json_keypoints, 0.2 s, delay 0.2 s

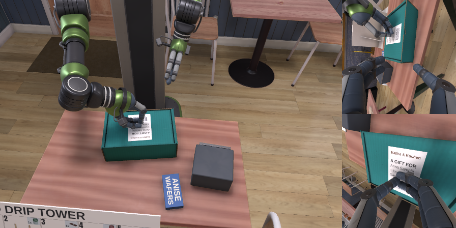R 531 -11 102, -10 41 -91, 21 -88 -42, 0, tips 0 -7 144, 12 3 146, -12 3 146. L 382 105 155, 74 -32 -59, -62 1 -79, 59, tips 0 39 145, 12 -37 146, -12 -37 146. Base. Camera 1074 34 742, -66 8 -74, 9 100 2
{"right": {"points": [542.9, -60.5, 211.0, 528.8, -2.3, 106.5, 533.0, -19.9, 98.0], "thumb": [0.0, -6.5, 144.3], "index": [11.5, 3.0, 146.1], "middle": [-11.5, 3.4, 145.7]}, "left": {"points": [292.5, 143.5, 225.5, 357.4, 105.5, 123.9, 406.3, 105.1, 186.1], "thumb": [0.0, 38.8, 145.3], "index": [11.5, -37.4, 146.5], "middle": [-11.5, -37.4, 146.2]}, "base": [0.0, 0.0, 0.000]}

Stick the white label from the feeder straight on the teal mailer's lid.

{"right": {"points": [507.1, -60.4, 196.8, 492.8, -2.0, 92.5, 497.2, -20.0, 83.8], "thumb": [0.0, -6.0, 144.2], "middle": [-11.5, 2.9, 146.3]}, "left": {"points": [291.2, 143.0, 225.7, 356.1, 105.3, 123.9, 405.2, 104.9, 186.6], "thumb": [0.0, 38.7, 145.3], "index": [11.5, -38.4, 146.5], "middle": [-11.5, -37.8, 146.3]}, "base": [0.1, 0.0, 0.000]}
